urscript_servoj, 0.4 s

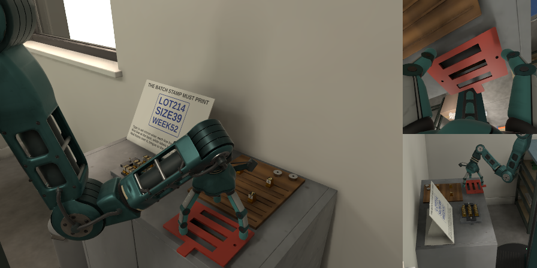R joints 26 6 119 40 -107 122, 404 -84 953, 1 -2 -100, -65 -76 1, 134, tips 0 -78 153, 64 37 154, -64 37 154. Torso joints 764. Base. Camera 89 -520 1426, 49 76 -43, 84 -54 0
servoj([0.4511, 0.1096, 2.0704, 0.6995, -1.8742, 2.1379])
rq_move(23)
set_thumb([0.000, -0.078, 0.153])
set_index([0.064, 0.037, 0.154])
set_middle([-0.064, 0.037, 0.154])
set_torso([0.764])
set_base([0.000, 0.000, 0.0000])

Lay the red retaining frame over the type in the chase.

servoj([0.4554, 0.1020, 2.0545, 0.6965, -1.8585, 2.1193])
rq_move(0)
set_thumb([0.000, -0.080, 0.152])
set_index([0.073, 0.042, 0.152])
set_middle([-0.077, 0.044, 0.151])
